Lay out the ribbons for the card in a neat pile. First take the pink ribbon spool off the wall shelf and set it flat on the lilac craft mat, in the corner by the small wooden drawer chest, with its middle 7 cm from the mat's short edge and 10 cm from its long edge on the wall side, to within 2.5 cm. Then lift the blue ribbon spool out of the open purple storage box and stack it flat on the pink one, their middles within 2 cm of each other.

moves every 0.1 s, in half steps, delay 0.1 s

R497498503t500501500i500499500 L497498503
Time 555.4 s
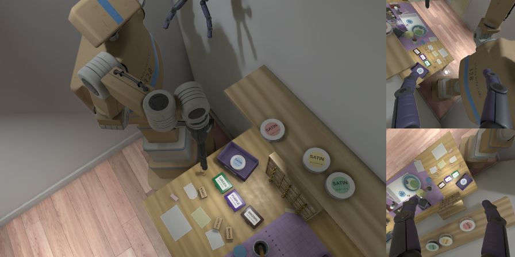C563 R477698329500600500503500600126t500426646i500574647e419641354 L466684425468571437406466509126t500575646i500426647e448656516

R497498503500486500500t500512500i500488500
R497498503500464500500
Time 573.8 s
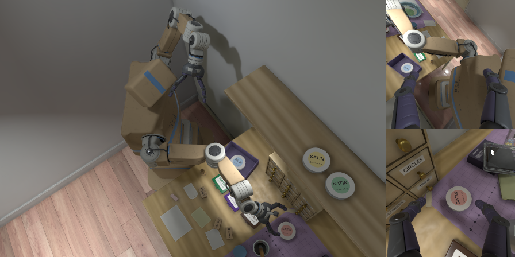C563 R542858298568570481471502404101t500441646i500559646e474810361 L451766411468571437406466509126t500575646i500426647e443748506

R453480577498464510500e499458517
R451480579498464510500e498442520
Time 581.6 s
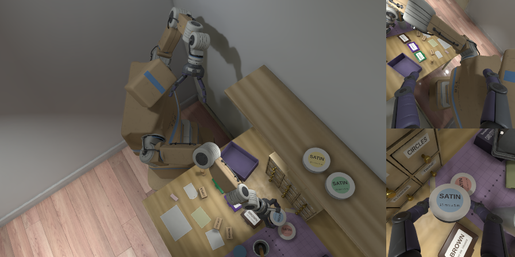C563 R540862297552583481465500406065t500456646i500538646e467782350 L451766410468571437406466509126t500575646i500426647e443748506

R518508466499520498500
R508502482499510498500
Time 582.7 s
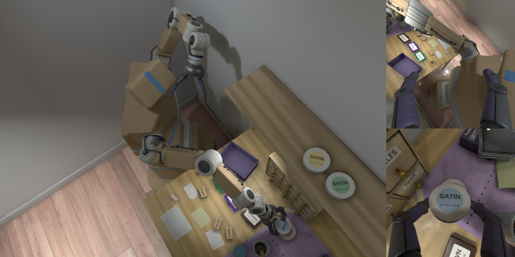C563 R544864290550583474454500411065t500456646i500538646e469789344 L451766410468571437406466509126t500575646i500426647e443748506

hold
R500498500496500495500
R502500499494500490500
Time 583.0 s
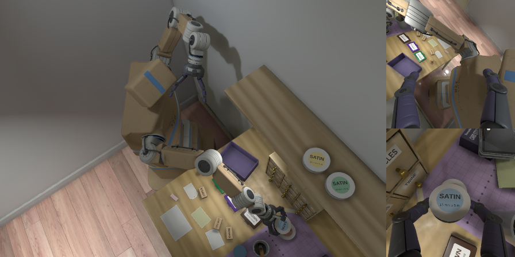C563 R544864290550583474454500411065t500456646i500538646e469789344 L451766410468571437406466509126t500575646i500426647e443748506

R505504496491500484500
R508506491489500481500e511524525
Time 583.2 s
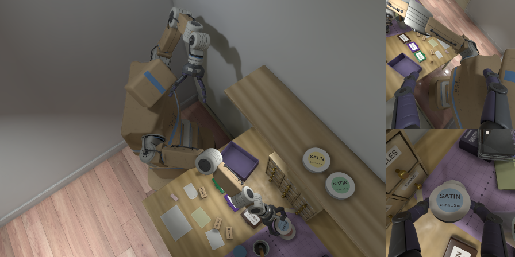C563 R544864290553581473454500411065t500456646i500538646e469789346 L451766410468571437406466509126t500575646i500426647e443748506

R509506489486498478500e513532528
R511506491486500478500e514534525
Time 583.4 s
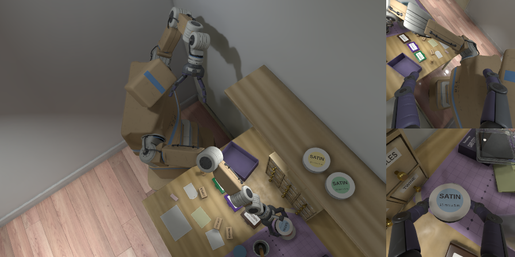C563 R546865289558576470454500411065t500456646i500538646e470791349 L451766410468571437406466509126t500575646i500426647e443748506

R509508492487500479500
R508512493489500481500
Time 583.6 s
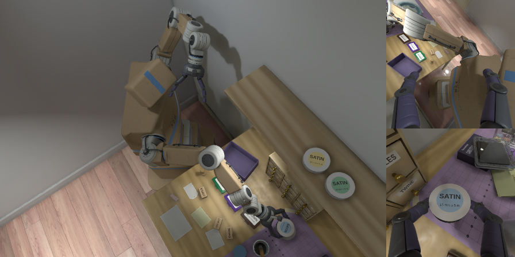C563 R547866287564569466454499411065t500456646i500538646e471794352 L451766410468571437406466509126t500575646i500426647e443747506

R505516493490500485500
R505520496492500488500
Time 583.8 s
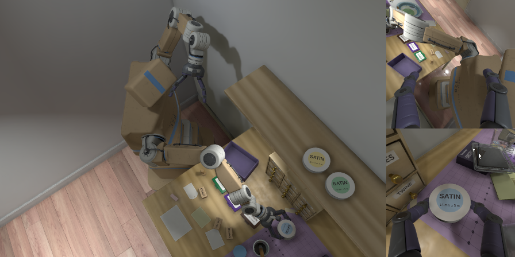C563 R548867286569563464454499411065t500456646i500538646e472797353 L451766410468571437406466509126t500575646i500426647e443747506

R502518499e505538506
R497514500497500497500
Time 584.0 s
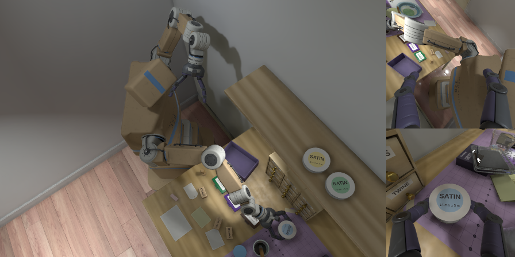C563 R549870285571559462454499411065t500456646i500538646e473800354 L451766410468571437406466509126t500575646i500426647e443747506

R497506503
hold
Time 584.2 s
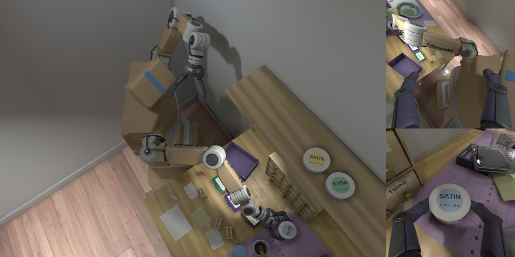C563 R549872285572558462454498411065t500456646i500538646e473803355 L451766410468571437406466509126t500575646i500426647e443747506

hold
Rt500503500i500496500
Rt500501500i500499500
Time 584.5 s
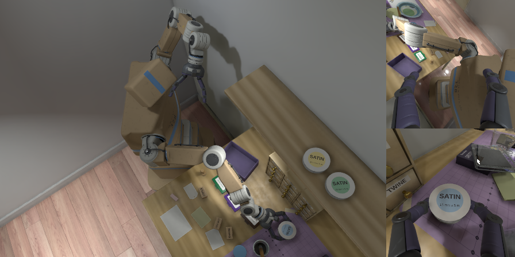C563 R549872285572558462454498411066t500456646i500538647e473803355 L451766410468571437406466509126t500575646i500426647e443747506

Rt500499500i500501500
Rt500496500i500503500
Rt500494500i500505500
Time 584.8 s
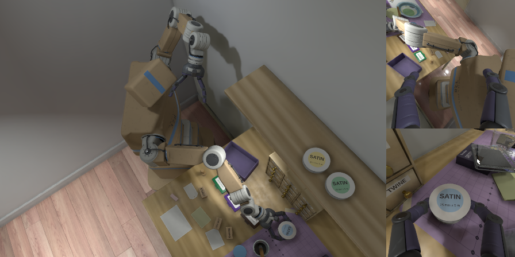C563 R549872285572558462454498411067t500455646i500539647e473803355 L451766410468571437406466509126t500575646i500426647e443747506

Rt500484500i500521500
Rt500489500i500523499
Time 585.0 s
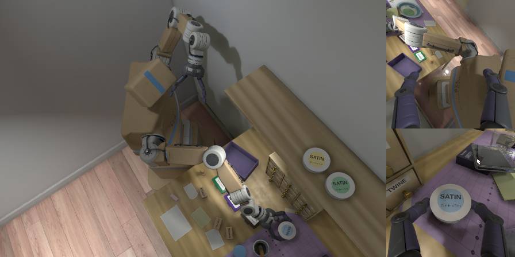C563 R549872285572558461454498411075t500451646i500542647e473803355 L451766410468571437406466509126t500575646i500426647e443747506

Rt500494500i500519499
Ri500504499
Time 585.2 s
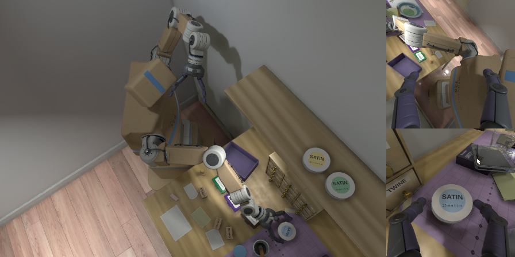C563 R549872285572558461454498411100t500441646i500558647e473803355 L451766410468571437406466509126t500575646i500426647e443747506

Ri500497500
hold
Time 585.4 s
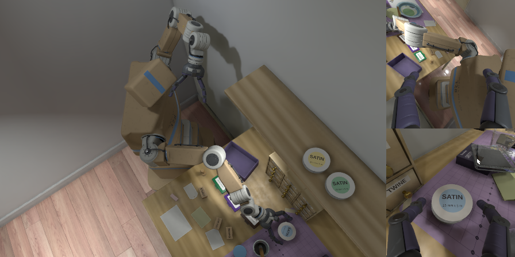C563 R549872285572558461454498411103t500442646i500561646e473803355 L451766410468571437406466509126t500575646i500426647e443747506

hold
R497494503
R495480504
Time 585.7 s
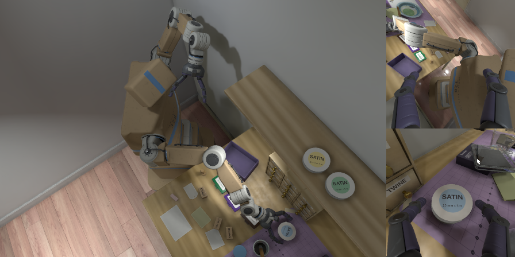C563 R549872285572558461454498411100t500442646i500558646e473803355 L451766410468571437406466509126t500575646i500426647e443747506

R494464505
R485444510
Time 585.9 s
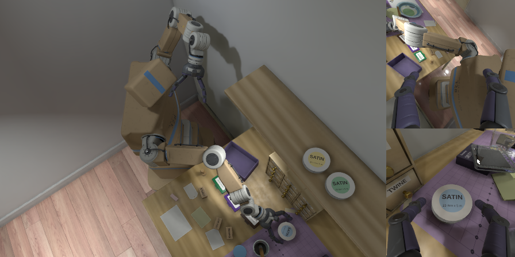C563 R549871285572558461454498411100t500442646i500558646e473802355 L451766410468571437406466509126t500575646i500426647e443747506

R475432516
R461428528
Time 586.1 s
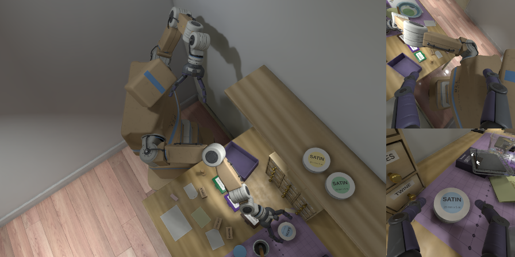C563 R548866286572558461454498411100t500442646i500558646e473799357 L451766410468571437406466509126t500575646i500426647e443747506

R449434539e487442546
R446446541
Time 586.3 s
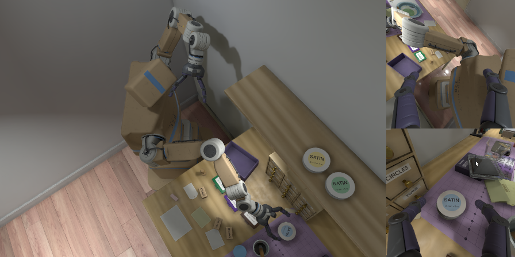C563 R544859289572557461454498411100t500442646i500558646e472793362 L451766410468571437406466509126t500575646i500426647e443747506

R449456539
R462470530
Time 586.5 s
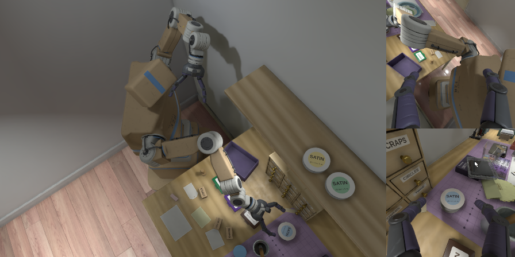C563 R538853293572557461454498411100t500442646i500558646e470787367 L451766411468571437406466509126t500575646i500426647e443748506

R476480521
R486488512
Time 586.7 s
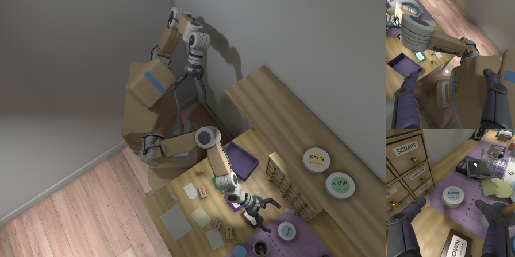C563 R534849297572557461454498411100t500442646i500558646e468783372 L451766410468571437406466509126t500575646i500426647e443748506

hold
hold
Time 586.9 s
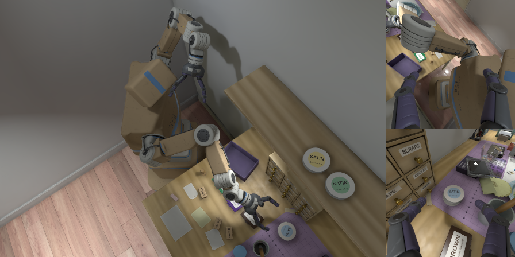C563 R533848297572557461454498411100t500442646i500558646e468782373 L451766410468571437406466509126t500575646i500426647e443748506

hold
hold
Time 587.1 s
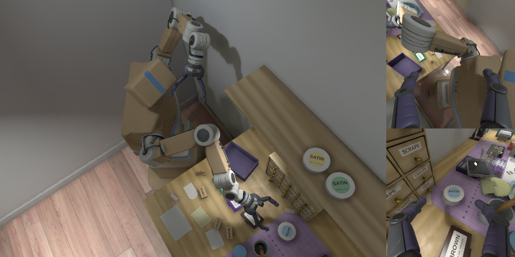C563 R533848297572558461454498411100t500442646i500558646e468782373 L451766410468571437406466509126t500575646i500426647e443748506

hold
hold
